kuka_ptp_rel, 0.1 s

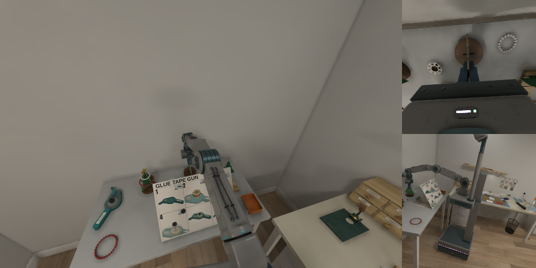R joints -9 71 7 41 -7 68 4, 755 141 106, -1 0 -100, 18 -98 0, 3. Torso joints 589. Base. Camera 13 140 823, 84 -10 -53, -11 -99 0

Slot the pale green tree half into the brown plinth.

PTP_REL {A1 -0.04, A2 0.36, A3 -0.01, A4 -0.45, A5 0.00, A6 0.12, A7 -0.02}
GRIP(0.0)
